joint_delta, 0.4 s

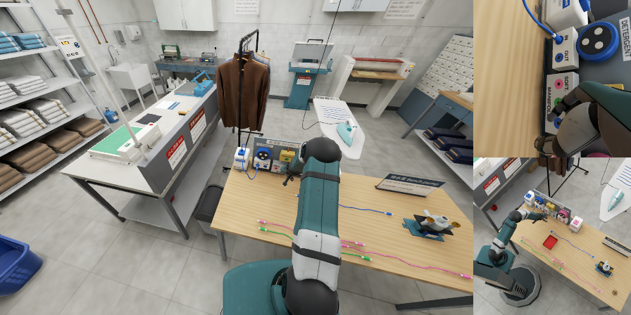R joints 19 54 96 -7 -51, 647 -218 930, 3 -50 -86, 93 34 -17, 17, tips 16 24 124, 16 69 125, 7 43 74. Torso joints 769. Base. Camera 22 167 1726, 72 -5 -69, -7 -100 0

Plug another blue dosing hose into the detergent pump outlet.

R538500515484643500t500500500i500501501m500500500 B500500500
